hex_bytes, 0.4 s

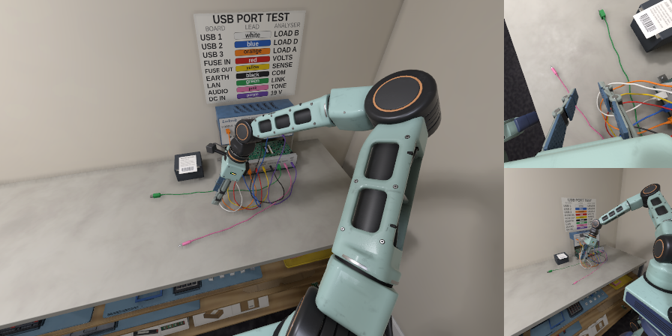R -123 576 508, -42 91 -2, -6 0 100, 50. Base. Camera 1555, 0 67 74, 100 0 0

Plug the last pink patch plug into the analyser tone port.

A7A438B6B9D77FE426A30800800800
